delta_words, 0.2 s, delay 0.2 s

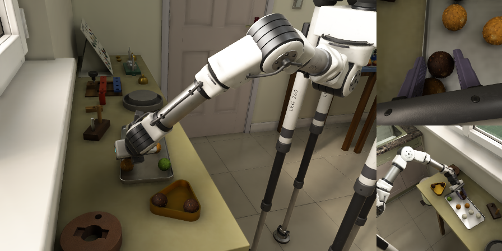R -151 511 738, -28 69 67, 93 0 38, 40. Camera 1352, 3 48 88, 100 -6 0

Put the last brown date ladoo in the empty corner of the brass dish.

R up 3 tipaway 0 close 3
